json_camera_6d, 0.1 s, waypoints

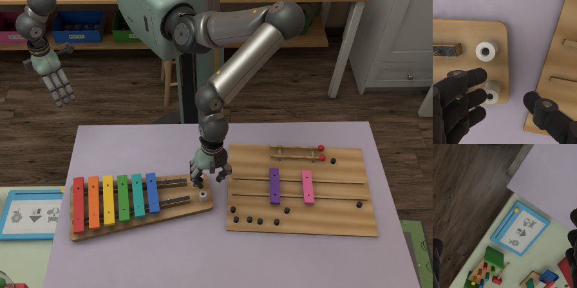R -514 -183 1421, 0 62 79, 63 61 -48, 126, tips 0 -75 145, 23 74 147, 0 74 147, -23 74 147. L -20 102 1336, -6 62 78, 100 -2 8, 37, tips 0 29 145, 23 -27 147, 0 -27 147, -23 -27 147. Base. Camera 1210, 1 -62 -79
{"right": {"position": [-0.514, -0.183, 1.421], "rotation": [0.777, -0.494, 0.391, 0.630, 0.613, -0.477], "gripper": 0.126, "thumb": [0.000, -0.075, 0.145], "index": [0.023, 0.074, 0.147], "middle": [0.000, 0.074, 0.147], "ring": [-0.023, 0.074, 0.147]}, "left": {"position": [-0.020, 0.102, 1.336], "rotation": [-0.065, -0.783, 0.619, 0.996, -0.016, 0.085], "gripper": 0.037, "thumb": [0.000, 0.029, 0.145], "index": [0.023, -0.027, 0.147], "middle": [0.000, -0.027, 0.147], "ring": [-0.023, -0.027, 0.147]}, "base": [0.000, 0.000, 0.000]}

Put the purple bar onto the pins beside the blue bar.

{"right": {"position": [-0.514, -0.183, 1.421], "rotation": [0.777, -0.493, 0.393, 0.630, 0.613, -0.477], "gripper": 0.126, "thumb": [0.000, -0.075, 0.145], "index": [0.023, 0.074, 0.147], "middle": [0.000, 0.074, 0.147], "ring": [-0.023, 0.074, 0.147]}, "left": {"position": [0.035, 0.096, 1.340], "rotation": [-0.062, -0.783, 0.619, 0.997, -0.016, 0.079], "gripper": 0.037, "thumb": [0.000, 0.029, 0.145], "index": [0.023, -0.027, 0.147], "middle": [0.000, -0.026, 0.147], "ring": [-0.023, -0.026, 0.147]}, "base": [0.000, 0.000, 0.000]}
